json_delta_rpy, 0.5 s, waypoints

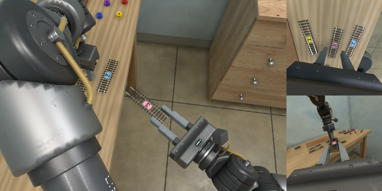R 439 351 873, 50 87 0, 87 -50 0, 29. L 538 589 818, 0 0 -100, -6 -100 0, 43. Camera 215 351 1445, 42 8 -90, 21 -98 1

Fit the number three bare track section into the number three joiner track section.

{"right": {"position": {"x": -0.3, "y": -0.3, "z": 0.3}, "rotation": {"roll": 0.0, "pitch": -0.1, "yaw": 0.0}, "grip": 0.15}, "left": {"position": {"x": 1.2, "y": 0.2, "z": -28.3}, "rotation": {"roll": 0.4, "pitch": -0.3, "yaw": -0.5}}}
